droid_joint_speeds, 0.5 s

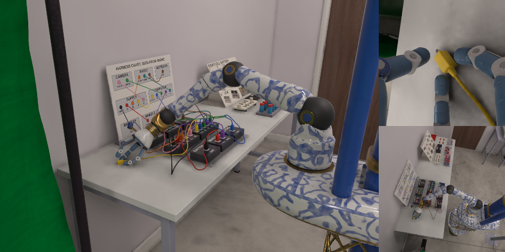R joints 17 70 32 71 46 31 69, 724 194 822, 37 73 -57, -26 -51 -82, 32, tips 0 -24 147, 21 12 147, -21 12 147. Torso joints 509. Base. Camera -92 1018 1375, 49 -80 -34, -85 -52 0

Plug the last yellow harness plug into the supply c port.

[0.00, 0.02, 0.00, -0.01, 0.00, 0.00, -0.01, 0.90, 0.000, 0.019, 0.001, -0.016, -0.011, 0.001, 0.017, -0.011, 0.000, 0.000, 0.000, 0.000, 0.000]
